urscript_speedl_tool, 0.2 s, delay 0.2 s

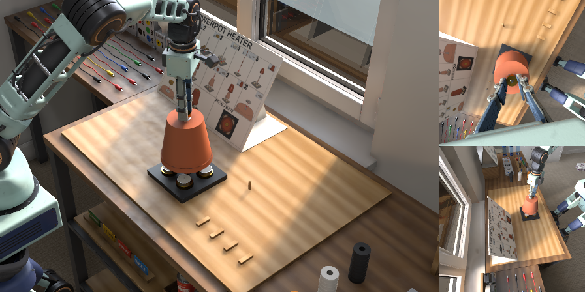R -85 973 1380, -1 100 0, -23 0 -97, 27. Base. Camera 1217, 0 62 78, 100 0 0

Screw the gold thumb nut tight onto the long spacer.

speedl(in_tool([0.000, 0.000, 0.000, -0.02, -0.03, 1.12]), a=5)
rq_move(221)
set_base([0.000, 0.000, 0.00])
